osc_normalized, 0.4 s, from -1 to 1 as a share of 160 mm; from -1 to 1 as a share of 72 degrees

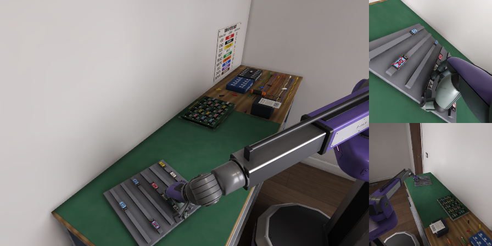R 641 489 13, -2 -4 -100, 89 -45 0, 13, tips 17 25 104, 18 69 104, 6 36 85, -9 31 77, -18 32 69. Base. Camera 462 892 654, 30 -78 -55, -93 -37 2

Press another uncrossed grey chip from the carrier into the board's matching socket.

[0.004, -0.048, 0.138, -0.001, 0.000, 0.014, 1.00, 0.005, 0.013, -0.001, 0.004, -0.018, 0.000, 0.000, -0.003, -0.018, 0.000, -0.004, -0.017, 0.000, -0.001, -0.016, 0.000, 0.000, 0.000]
